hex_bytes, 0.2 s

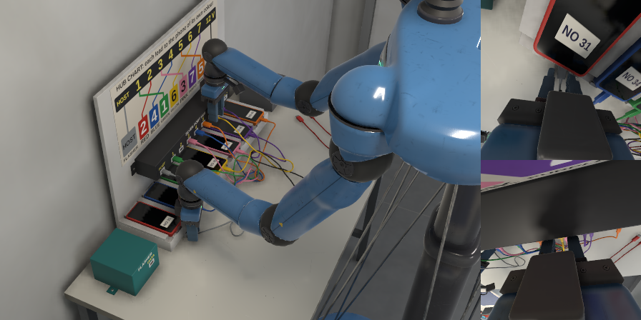R -66 1159 1526, 0 100 0, 44 0 90, 27. L -121 1307 1171, 0 100 0, 8 0 100, 26. Base. Camera 2106, 1 66 75, 100 -1 0

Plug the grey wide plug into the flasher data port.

7F47FD7E9800800800B728017FD841802800818FFF800800800
